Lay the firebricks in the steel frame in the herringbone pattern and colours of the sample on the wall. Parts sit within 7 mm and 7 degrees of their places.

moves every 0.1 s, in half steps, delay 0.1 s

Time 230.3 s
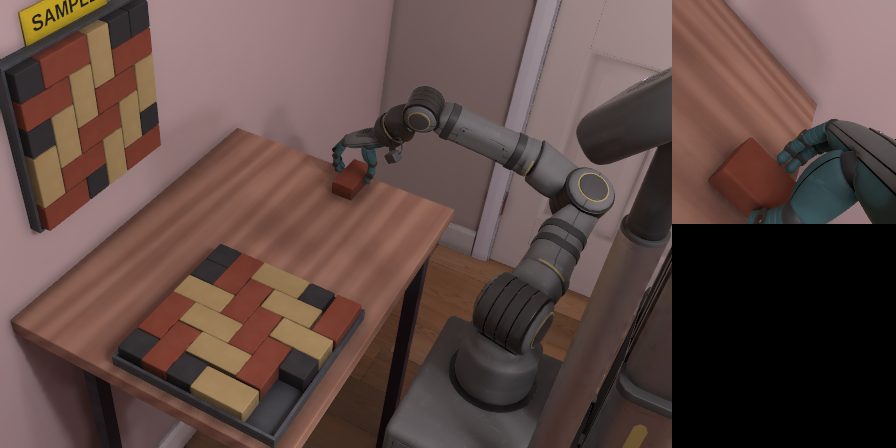C541 R524727547495600503413494550050t513508605i517570605m503570605e620703506

Rt500503500i500497500m500497500
R498502499t500505500i500495500m500495500
R499504502i500495500m500495500
R499506502t500505500i500495500m500495500
Rt500499500i500495500m501500500
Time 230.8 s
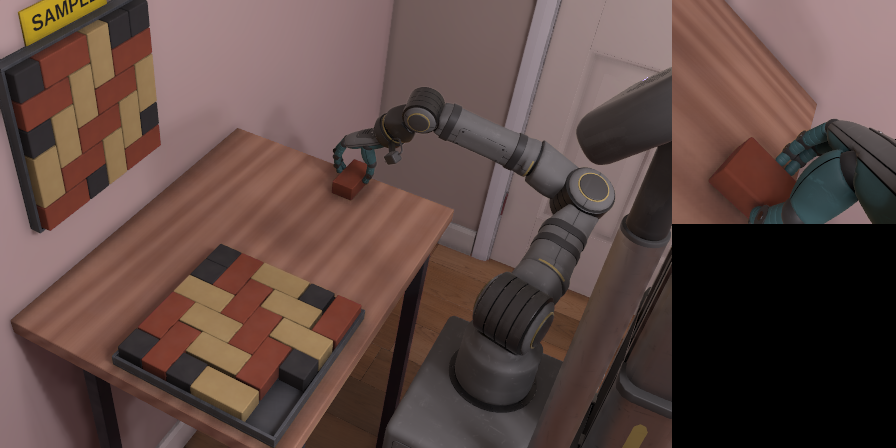C541 R524727547495600503413494550042t513511605i517566605m503566605e620703506

Rt500504500i500498500m500498500
R500502500t500514498i500493499m500495499
Rt501523495i500487498m500492498
R500496500t502525494i500485497m500491497
R498476499t502525493i500483496m500489497
R498450499t502525494
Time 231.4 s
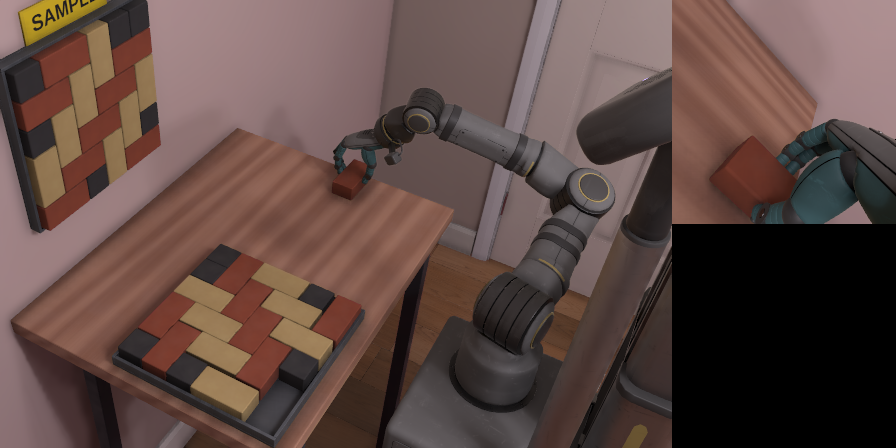C541 R524727547495600503413494550039t513514604i518565605m503565605e620703506

R493422491e482472501
R488408477e478466501
R475422443
R461446409
R447472381500498500500
